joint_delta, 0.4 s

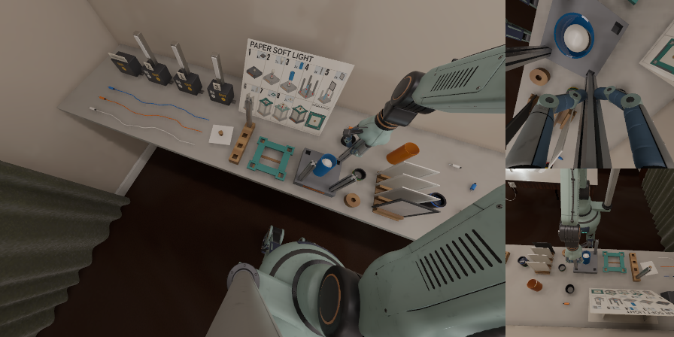R joints 0 16 114 0 42 0, 424 0 169, 0 0 -100, 100 0 0, 16, tips 0 -13 146, 15 8 146, -15 8 147. Torso joints 278. Base. Camera 24 230 702, 34 13 -93, 37 -93 0

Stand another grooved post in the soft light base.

R502515508495476501485t500511494i481495491m519493490 B500500500
